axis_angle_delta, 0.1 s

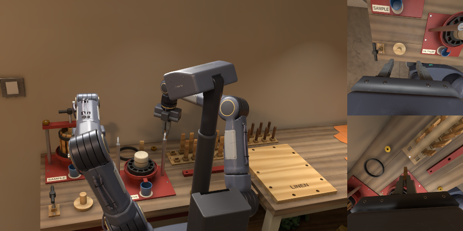R 530 -68 171, 3 3 -100, -59 -80 -4, 7. L 331 285 212, 0 0 -100, -1 -100 0, 62. Base. Camera -809 387 988, 83 -30 -46, -31 -95 7

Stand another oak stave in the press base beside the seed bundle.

right position: -2.0 2.5 1.1; rotation: 0.00 -0.08 1.00 21.7; gripper: 0.0
left position: 0.0 0.0 0.0
base: 0.0 0.0 0.0
